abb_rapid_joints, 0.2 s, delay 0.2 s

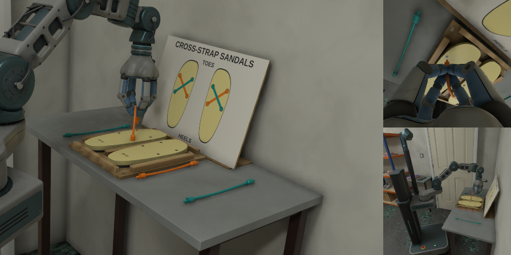R joints -19 31 43 65 17 78 103, 655 -76 93, -13 -4 -99, -66 -74 11, 5, tips 0 -12 158, 12 0 158, 0 12 157, -12 0 156. Torso joints 530. Base. Camera -614 -606 490, 92 26 -30, 30 -95 10
MoveAbsJ [-19.0,30.6,43.3,65.3,17.4,77.6,103.5], vmax, fine, tool0;
g_MoveTo 5.1;
Set_thumb [0.0,-11.7,157.8];
Set_index [11.8,0.0,158.1];
Set_middle [0.0,12.4,156.9];
Set_ring [-12.4,0.0,156.4];
Set_torso [530.2];
Set_base [0.0,0.0,0.0];

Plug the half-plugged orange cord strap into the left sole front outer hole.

MoveAbsJ [-19.4,31.0,44.0,65.6,16.9,76.7,103.9], vmax, fine, tool0;
g_MoveTo 0.0;
Set_thumb [0.0,-5.6,154.9];
Set_index [3.8,0.0,154.1];
Set_middle [0.0,6.6,153.8];
Set_ring [-7.9,0.0,154.3];
